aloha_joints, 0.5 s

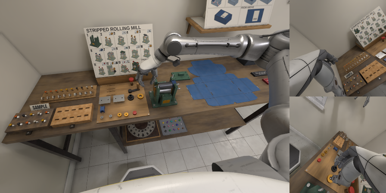R joints 74 61 -71 119 102 -52 -23, 555 -92 175, 1 0 -100, -2 100 0, 30, tips 15 28 134, 25 74 136, 7 74 135, -11 43 71. L joints -2 90 48 122 95 -97 32, 435 517 446, 0 0 -100, -100 0 0, 104, tips 9 10 133, 25 -112 135, 6 -113 135, -11 -113 131. Torso joints 718. Base. Head -9 51. Camera 129 -11 603, 61 -10 -78, -16 -99 0
[-0.038, 1.563, 0.834, 2.136, 1.652, -1.698, 0.557, 1.00, 0.009, 0.010, 0.133, 0.025, -0.112, 0.135, 0.006, -0.113, 0.135, -0.011, -0.113, 0.131, 1.298, 1.059, -1.233, 2.072, 1.782, -0.899, -0.406, 0.29, 0.015, 0.028, 0.134, 0.025, 0.074, 0.136, 0.007, 0.074, 0.135, -0.011, 0.043, 0.071, 0.718, 0.000, 0.000, 0.000, -0.158, 0.897]

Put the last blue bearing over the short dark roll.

[-0.038, 1.564, 0.834, 2.136, 1.654, -1.698, 0.558, 1.00, 0.009, 0.010, 0.133, 0.025, -0.112, 0.135, 0.006, -0.113, 0.135, -0.011, -0.113, 0.131, 1.326, 0.775, -1.346, 2.022, 1.488, -0.817, -0.098, 0.29, 0.015, 0.028, 0.135, 0.025, 0.074, 0.136, 0.007, 0.074, 0.135, -0.011, 0.044, 0.071, 0.718, 0.000, 0.000, 0.000, -0.157, 0.896]
